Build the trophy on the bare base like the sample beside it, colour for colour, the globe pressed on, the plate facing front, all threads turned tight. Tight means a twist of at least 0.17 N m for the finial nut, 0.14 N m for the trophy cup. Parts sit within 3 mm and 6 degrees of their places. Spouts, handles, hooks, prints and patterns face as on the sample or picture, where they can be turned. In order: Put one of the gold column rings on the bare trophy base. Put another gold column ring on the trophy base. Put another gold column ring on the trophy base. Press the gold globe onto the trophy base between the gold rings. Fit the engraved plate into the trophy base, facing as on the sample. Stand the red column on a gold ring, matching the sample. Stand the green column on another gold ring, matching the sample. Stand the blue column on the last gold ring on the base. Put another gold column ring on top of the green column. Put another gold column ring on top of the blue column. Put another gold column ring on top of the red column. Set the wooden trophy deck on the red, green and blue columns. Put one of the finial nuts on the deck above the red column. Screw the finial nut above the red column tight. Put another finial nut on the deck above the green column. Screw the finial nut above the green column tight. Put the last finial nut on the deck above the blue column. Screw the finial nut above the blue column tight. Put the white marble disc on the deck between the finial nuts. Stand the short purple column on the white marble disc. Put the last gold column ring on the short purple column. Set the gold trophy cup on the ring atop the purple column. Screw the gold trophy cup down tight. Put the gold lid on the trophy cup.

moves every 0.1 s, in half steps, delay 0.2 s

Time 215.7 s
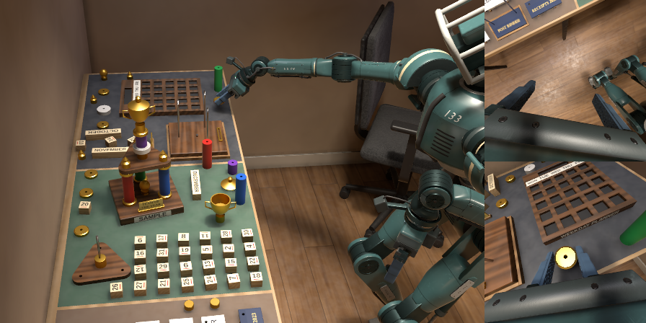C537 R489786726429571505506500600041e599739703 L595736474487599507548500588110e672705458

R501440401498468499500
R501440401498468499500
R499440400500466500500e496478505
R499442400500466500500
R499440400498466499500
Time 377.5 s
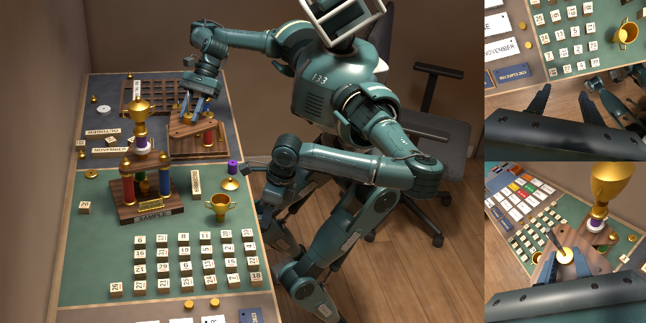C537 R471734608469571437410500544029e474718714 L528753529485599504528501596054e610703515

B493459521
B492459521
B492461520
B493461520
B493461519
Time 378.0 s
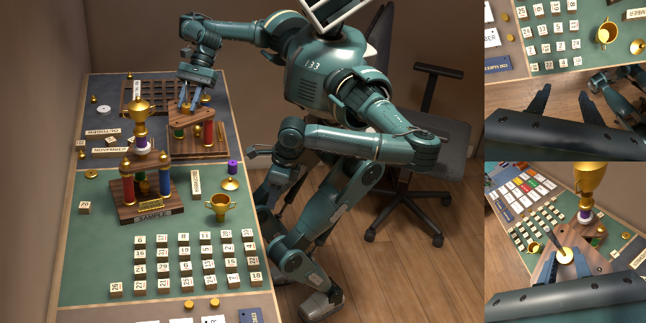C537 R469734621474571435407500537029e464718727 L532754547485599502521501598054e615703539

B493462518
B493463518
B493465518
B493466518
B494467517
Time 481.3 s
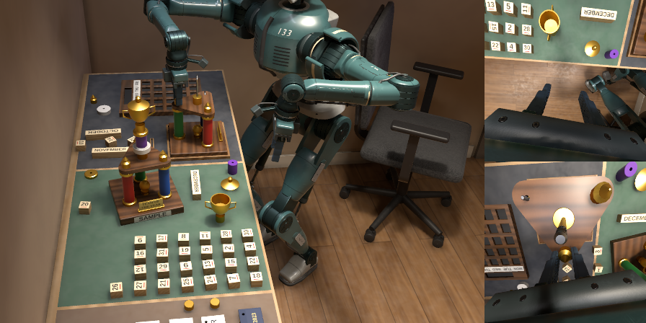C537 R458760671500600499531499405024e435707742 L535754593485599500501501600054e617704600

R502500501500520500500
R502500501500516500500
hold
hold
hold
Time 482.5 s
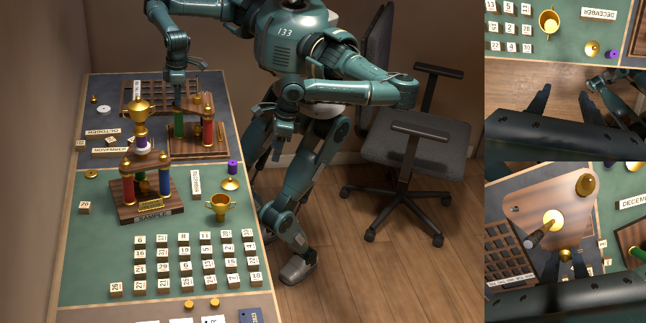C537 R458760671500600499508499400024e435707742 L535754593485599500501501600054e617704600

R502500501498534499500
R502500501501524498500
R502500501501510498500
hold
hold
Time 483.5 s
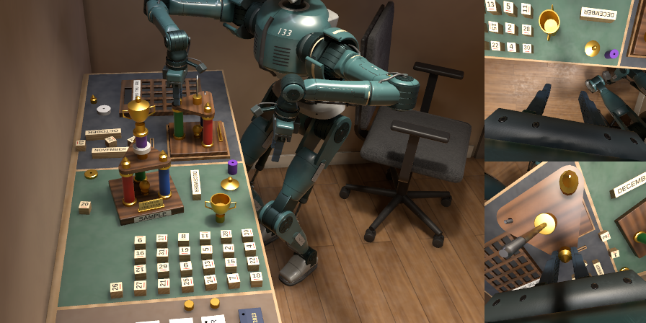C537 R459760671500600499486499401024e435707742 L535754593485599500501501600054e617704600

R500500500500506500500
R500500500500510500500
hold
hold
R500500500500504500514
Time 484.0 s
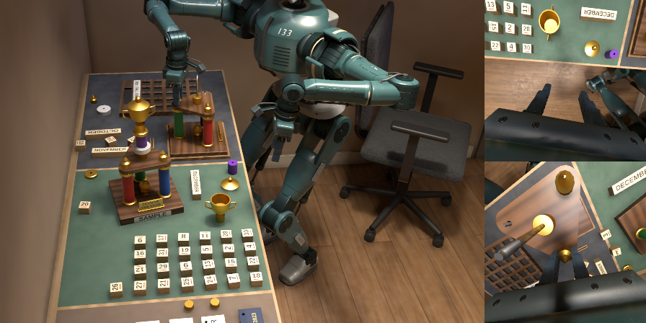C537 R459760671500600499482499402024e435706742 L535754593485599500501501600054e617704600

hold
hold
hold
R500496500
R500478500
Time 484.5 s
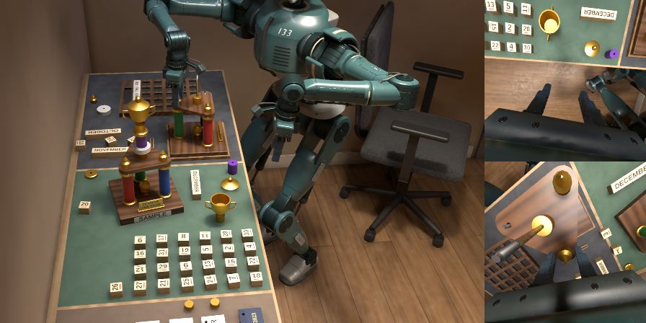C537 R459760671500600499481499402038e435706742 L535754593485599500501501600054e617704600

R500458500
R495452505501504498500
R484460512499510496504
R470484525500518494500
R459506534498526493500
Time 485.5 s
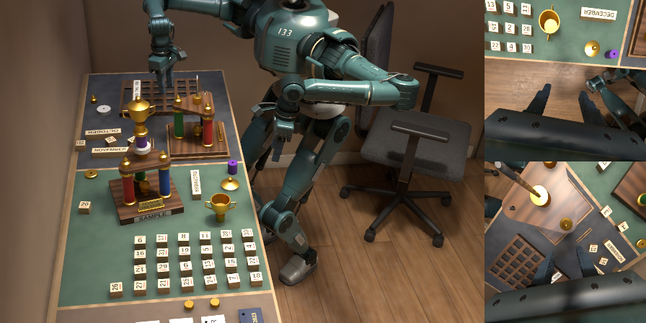C537 R445755682508600495453500412042e434708760 L535754594485599500501501600054e617704600

R441526546494536492500
R441526546494536492500
R441526546492538491500
R442526544491538493500
R440526543491536495500
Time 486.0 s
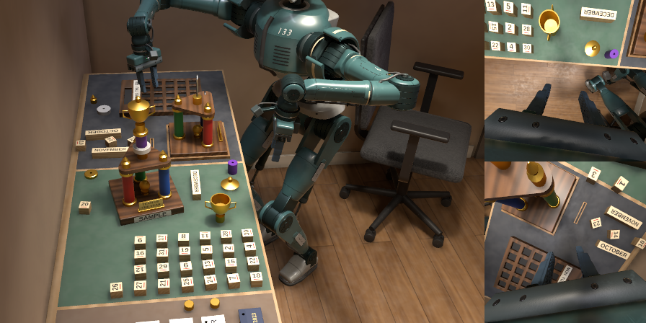C537 R429762694513598486426501433042e436712777 L535754593485599500501501600054e617703600

R438526543491536495500
R438526543491536495500
R439526545491538495500
R439526545490538497500
R437526545490536499500
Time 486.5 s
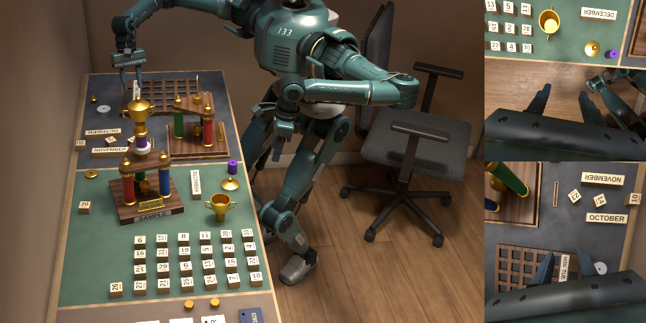C537 R413769705512596473408501462042e440716788 L535754593485599500501501600054e617703600

R437526545490536499500
R437526545490538499500
R437526545490538499500
R437526545489536501500
R435524544489536501500
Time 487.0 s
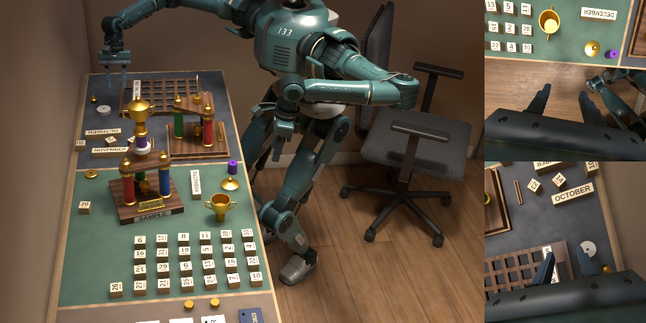C537 R395777719501592461400501499042e443719796 L535754593485599500501501600054e617703600

R438524543489536501500
R443524540491534504500e502498507
R450520538493530504500
R456516531493524502500
R471522523496518501500
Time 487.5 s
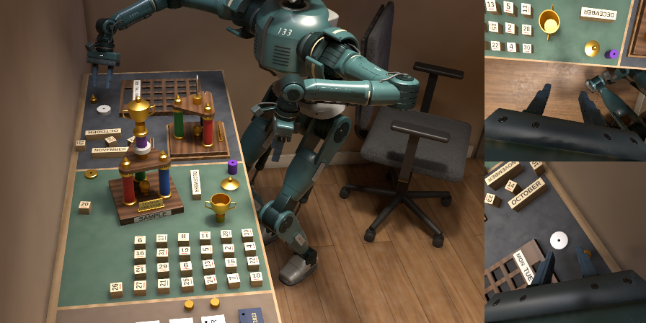C537 R380783729487588455404500528042e445719798 L535754593485599500501501600054e617703600

R482524513498510501500
R490518505499506502500
R495510503
R498504501
R500502500
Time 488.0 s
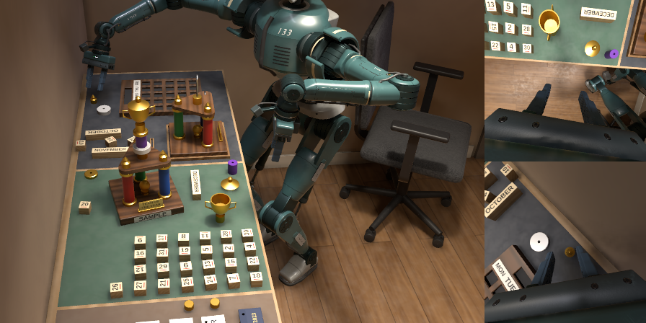C537 R374787733481587454408500539042e445721798 L535754593485599500501501600054e617703600

hold
hold
hold
R495516496
R490532493
R491544493
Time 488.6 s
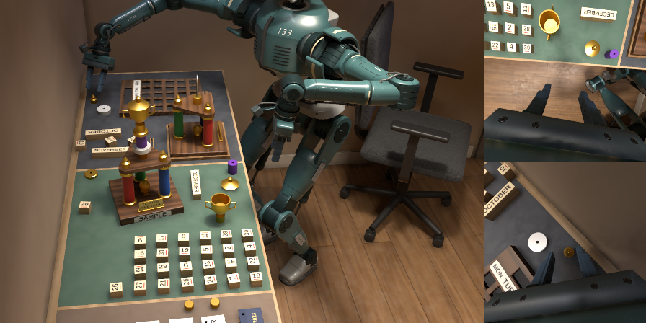C537 R373789733481587454408500539042e445721797 L535754594485599499501501600054e617703600

R494544498
R500538500
R500528500
hold
R500504500
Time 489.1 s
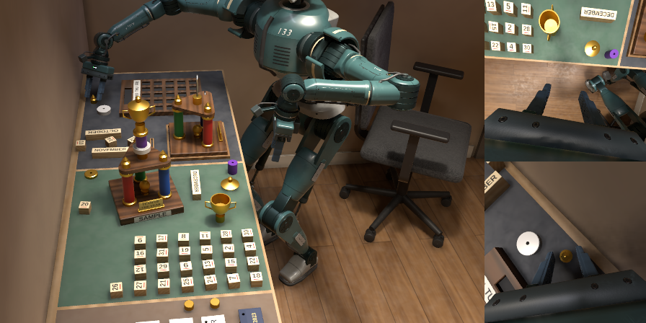C537 R372799732481587454408500539042e443725793 L535754593485599500501501600054e617703600

hold
R499500502500500500460
hold
R500500500
hold
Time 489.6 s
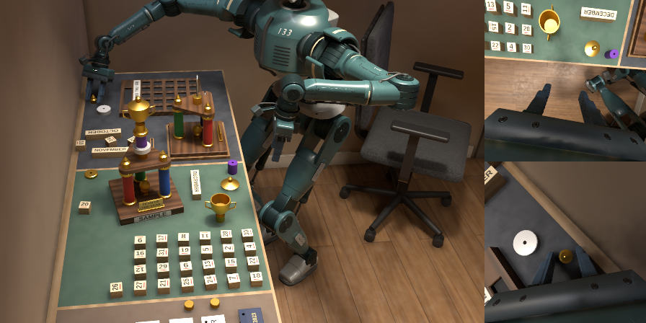C537 R372800732481587454408500539031e443726793 L535754593485599500501501600054e617703600

hold
hold
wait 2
R500480500
R502458499
R514442494500496500500
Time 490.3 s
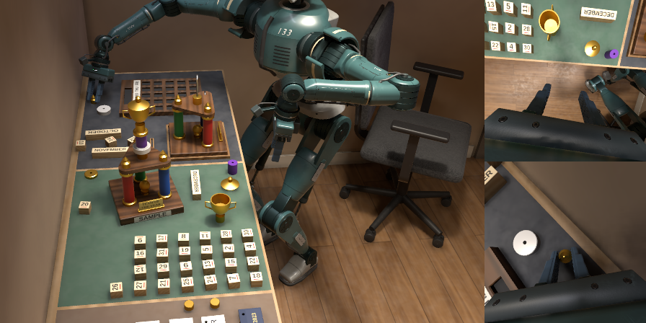C537 R372798732481587454408500539024e443725793 L535754593485599500501501600054e617703600

R530442488500490500500
R557448477498484499500
R582458467498478499500
R594464462500474500500
R596464461500472500500
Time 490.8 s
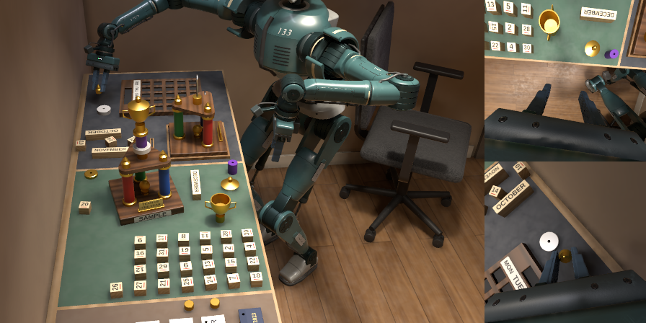C537 R384784728485587452404500529024e447720801 L535754593485599500501501600054e617703600

R596464461501470498500
R598464462499472498500
R598464462498472499500
R598462462500472500500
R598462462501472498500
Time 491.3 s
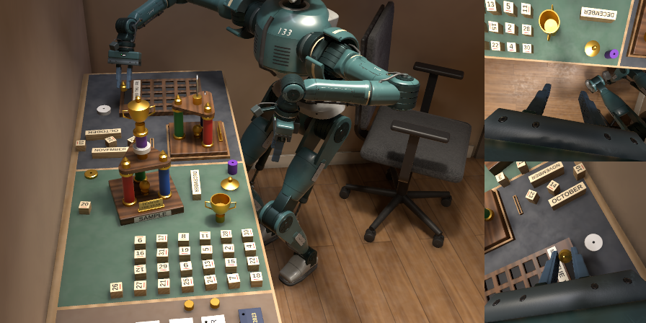C537 R410775717498586450400500504024e451718807 L535754593485599500501501600054e617703600

R596464463501472498500
R596464463498472499500
R598462462498472499500
R598462462501472498500e485490481 Le500502500
R596464463501472498500
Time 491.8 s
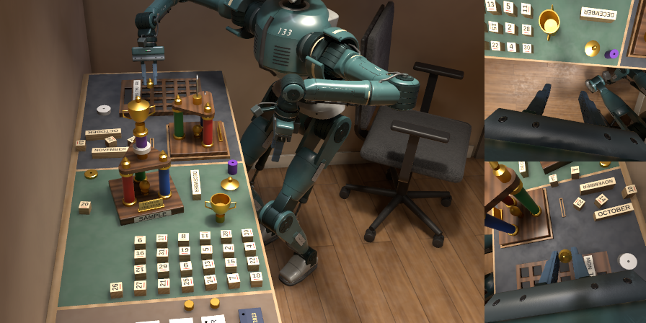C537 R439764706512586451403500476024e451717806 L535754594485599499501501600054e617703600

R595464465500472500500
R595464465500472500500
R591464466500474500500
R587468466499476498500
R572474473499480498500
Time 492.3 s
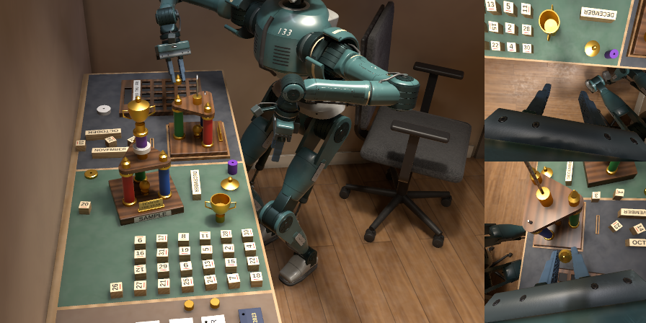C537 R464755697523587456412500452024e444715796 L535754593485599500501501600054e617704600

R560478478500482500500e479482459
R542490485500488500500e485488471
R528502489500492500500
R514508496
R505506497
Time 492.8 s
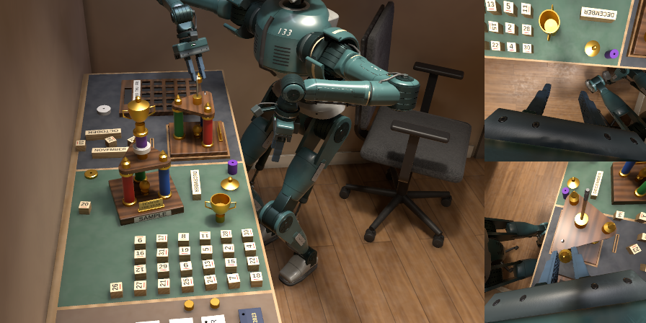C537 R476752693529587459418500442024e439712786 L535754593485599500501501600054e617704600

hold
hold
R500500500500498500500
hold
hold
R506502493
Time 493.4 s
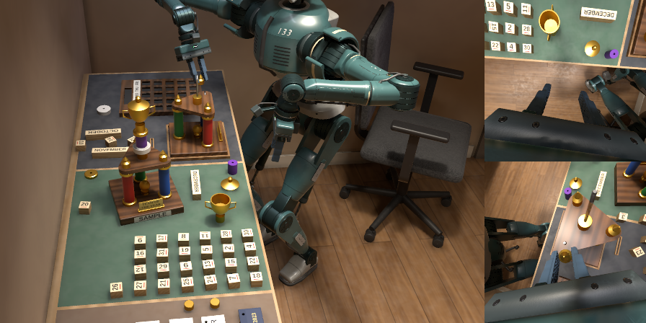C537 R477752692529587459419500441024e439713786 L535754593485599499501501600054e617704600

R511506484
R514508479
R515506477
R514506481
R510506486
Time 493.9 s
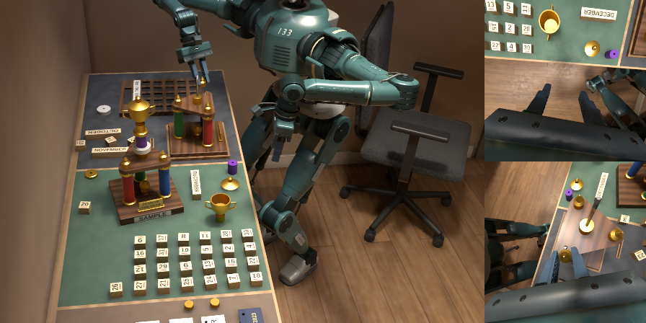C537 R479753689529587460419500441024e437713780 L535754593485599500501501600054e617704600

R504508493
R501510498
R500514500
R499516502
hold
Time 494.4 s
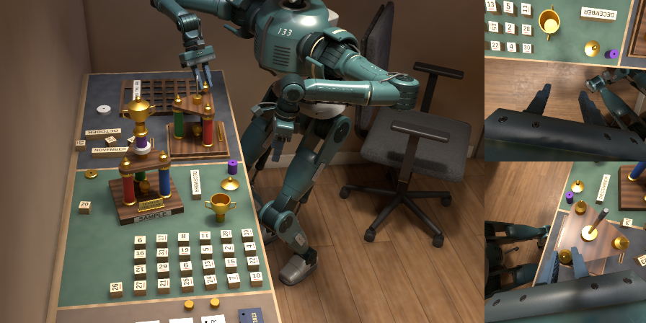C537 R481756686529587460419500441024e436714778 L535754593485599499501501600054e617704600

R500504500
hold
hold
R500504500
R500506500500500500511
R500506500
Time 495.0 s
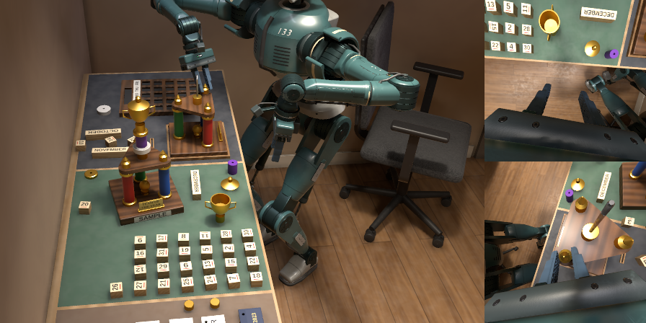C537 R480758687529587460419500441024e436714778 L535754593485599500501501600054e617704600

hold
hold
hold
R499500502510500507500
R497500503521500514500
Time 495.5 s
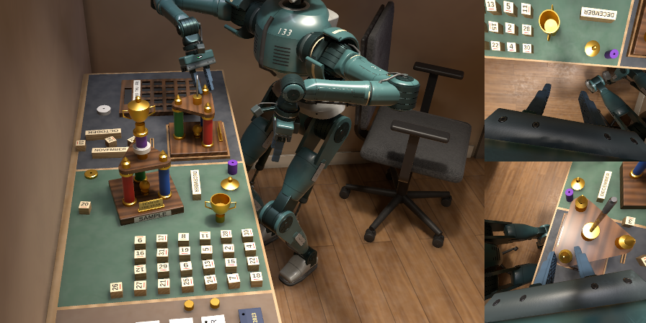C537 R481759687529587460419500441035e436715778 L535754593485599500501501600054e617704600

R495502503524500519500
R495502503526502520500e493466438
R497502503526502518500
R499502502526500518500
R500502500526500518500
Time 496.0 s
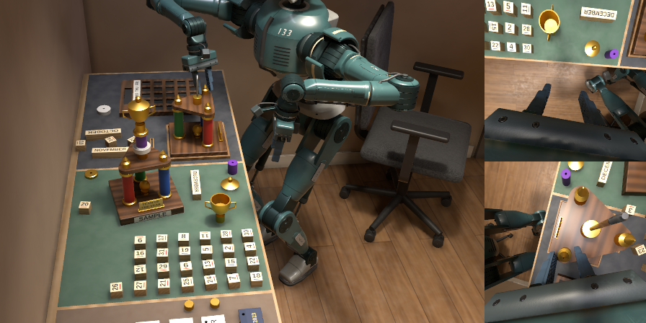C537 R480759687514597481419500442035e434708763 L535754593485599499501501600054e617704600

R500502500524500517500
R500500500518500516500
R500502500513500512500
R500500500509498507500
R500500500504498501500
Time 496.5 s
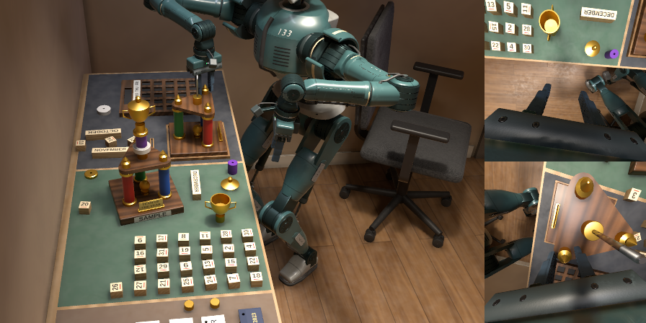C537 R480760687501600498419499442035e435702749 L535754593485599499501501600054e617704600

hold
hold
hold
R500500500500500500465
hold
hold
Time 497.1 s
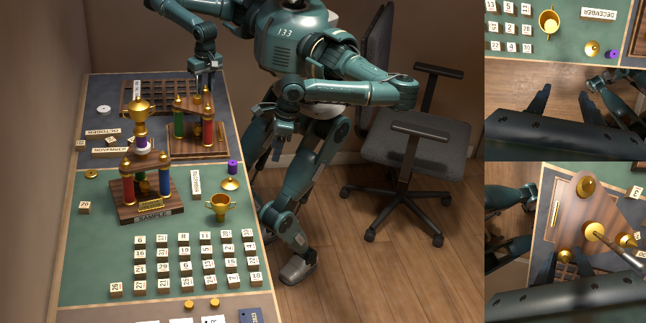C537 R480760687500600500419500441035e435702747 L535754593485599500501501600054e617704600

hold
hold
hold
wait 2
R498502499500520500506
R498502499500558500500
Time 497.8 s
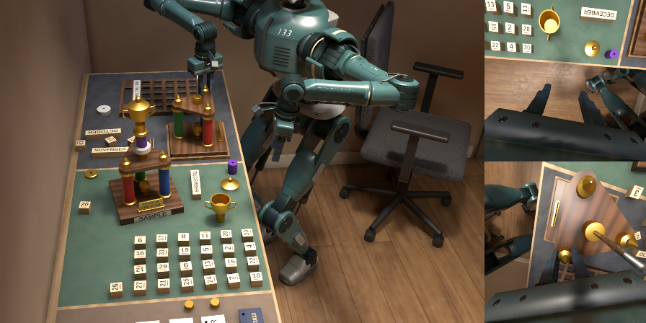C537 R480760688500600500419500441024e435702747 L535754593485599500501501600054e617704600

R498504499500586500500
R498504499500596500500
R498504499500598500500
R498504499500596500500
R498504499499596502500
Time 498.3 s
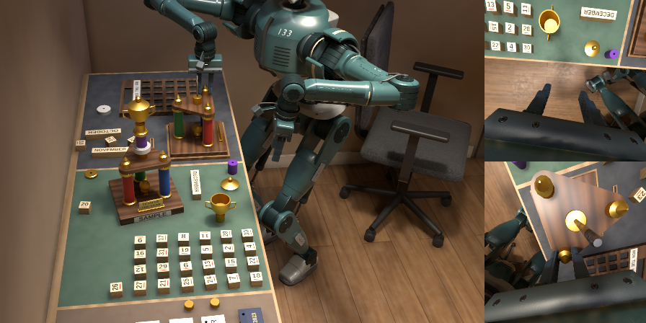C537 R480760688501600500401501516024e435701748 L535754594485599499501501600054e617704600

R498504499499598502500
R498504499500596500500
R498504499500596500500
R498504499500596500500
R498504499500590500500
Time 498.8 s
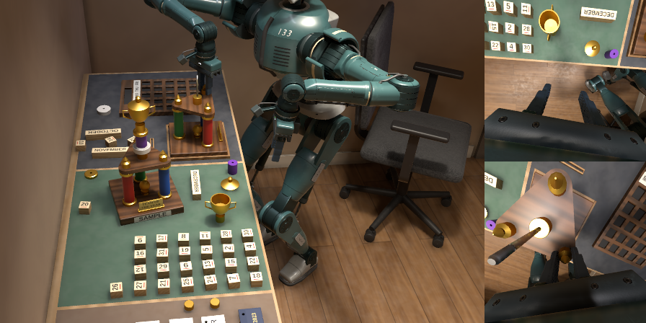C537 R480760688501600500443501582024e436699748 L535754594485599499501501600054e617704600

R498504499500558500500
R498504499499522502500
hold
hold
R500500500500500500500
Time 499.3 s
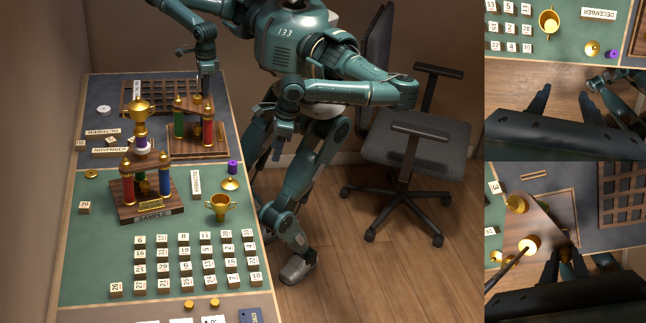C537 R480760688500600500481500598024e436698748 L535754593485599500501501600054e617704600

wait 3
R500502500500456500510
R498504499500412500507
R498502499500394500500
R500500500500390500500
R502498501500390500500e498508501
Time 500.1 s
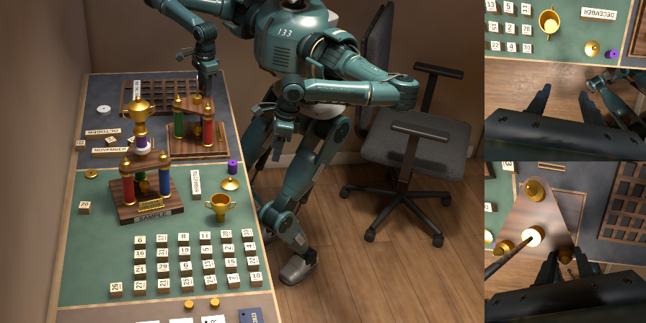C537 R480760687500600499436501576031e435701748 L535754593485599500501501600054e617704600

R500498500500388500500
R500498500500390500500
R500500500500392500500
R500500500500392500500
R500500500500404500489e501504498
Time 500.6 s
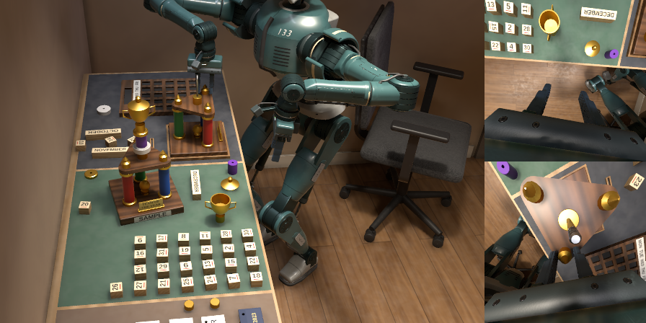C537 R480760688500600499403500477031e435704748 L535754593485599500501501600054e617704600

R500500500500480500500
R500500500500560500500
R500500500500602500500
R500500500500610500500
R498500499500610500496e504484499
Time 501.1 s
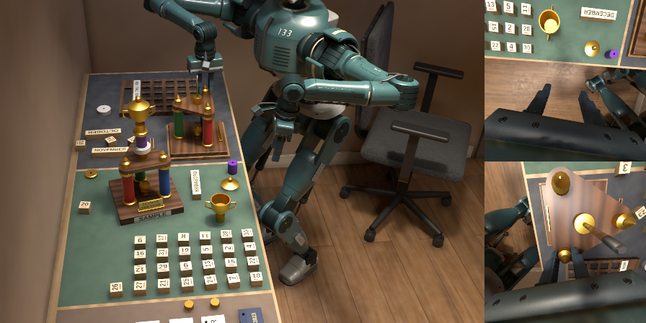C537 R480760688501600499400501499024e435704748 L535754593485599500501501600054e617704600

R498500499500610500500
R498500499500608500500
R498500499500610500500
R498500499500610500500e504484499
R498500499500594500510
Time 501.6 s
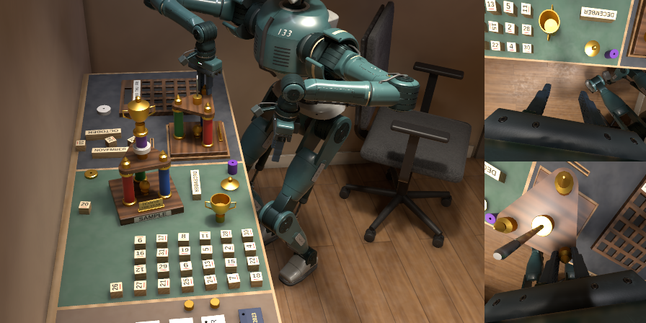C537 R480760688501600500438501578024e435701748 L535754593485599500501501600054e617704600

R498500499500522500507
R500500500499440502500
R500500500499398502500
R500500500500390500500
R500500500502390501500e499508498
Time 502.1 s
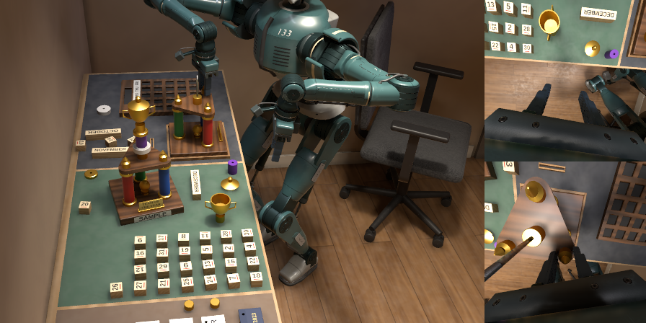C537 R480760687500600499436501577031e435701748 L535754593485599500501501600054e617704600

R500500500502390501500
R502500501500390500500
R500500500500390500500
R500500500500390500500e498510499
R500500500500404500489
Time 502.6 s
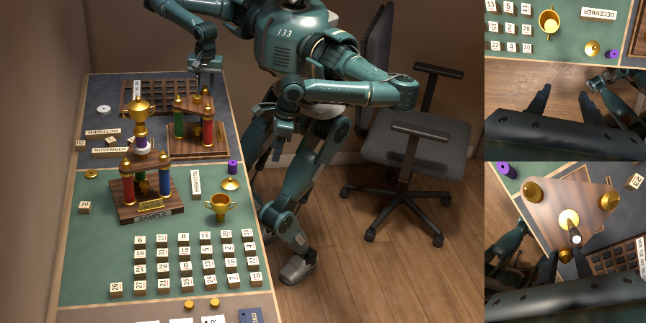C537 R480760688500600499401500487031e435704747 L535754593485599500501501600054e617704600

R500500500500480500500
R500500500500562500500
R500500500500602500500e502486501
R500502500500610500500
R500502500500610500495
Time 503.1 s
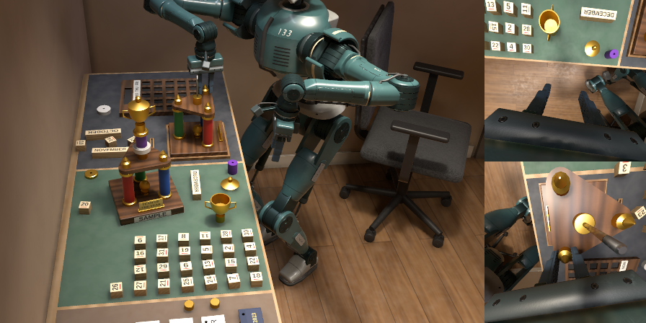C537 R480760688500600499401500489024e435704748 L535754593485599499501501600054e617704600

R498502499500610500500e501486502
R498502499500608500500
R498502499500612500500
R498502499498610499500
R498502499498596499510e503486505
